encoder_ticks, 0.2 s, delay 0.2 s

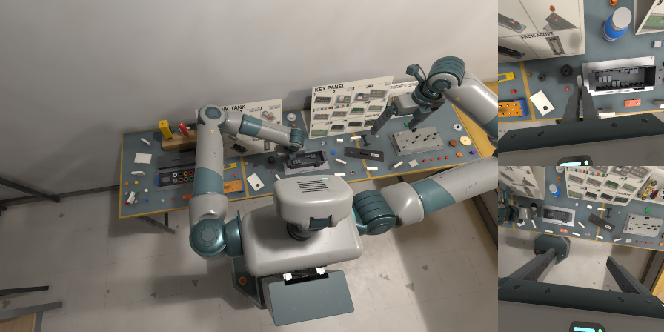R joints 158 77 -122 127 -57 110 -129, 351 -429 494, 0 0 -100, 0 -100 0, 128. L joints 85 -1 -107 106 -106 78 -67, 451 -112 116, 10 2 -99, 4 -100 -1, 8. Torso joints 850. Base. Camera -24 137 1265, 38 -5 -92, -16 -99 -1
3851,2924,664,3487,1398,3299,583,128,3010,2041,831,3256,843,2939,1283,8,850,0,0,2048

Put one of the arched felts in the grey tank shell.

3850,2923,664,3488,1400,3298,584,128,2997,1954,839,3146,848,2932,1236,0,850,0,0,2048
